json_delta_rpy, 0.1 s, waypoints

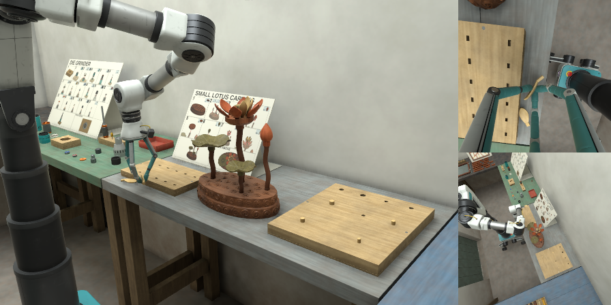R 338 -41 41, 3 -1 -100, -94 33 -3, 2, tips 0 -12 199, 5 3 199, -4 3 199. Base. Camera -303 -1208 543, 63 71 -31, 74 -68 -4

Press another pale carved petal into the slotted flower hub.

{"arm": {"position": {"x": 0.3, "y": 0.4, "z": 0.8}, "grip": 0.00, "thumb": {"thumb_x": 0.0, "thumb_y": 7.9, "thumb_z": -2.5}, "index": {"index_x": -9.2, "index_y": -5.6, "index_z": -3.8}, "middle": {"middle_x": 9.4, "middle_y": -5.9, "middle_z": -4.2}}, "base": {"forward": 0.0, "left": 0.3, "turn_left": 0.0}}
